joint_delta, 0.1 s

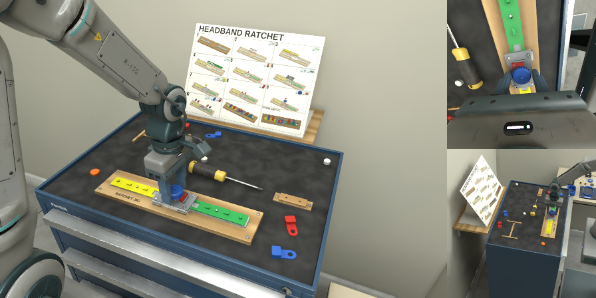R joints -7 8 -14 131 3 40 84, 406 -33 46, 0 0 -100, -100 4 0, 46. Torso joints 551. Base. Camera -39 -368 538, 74 35 -57, 43 -90 0

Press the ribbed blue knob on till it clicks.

R498488499495495516505505 B500500500
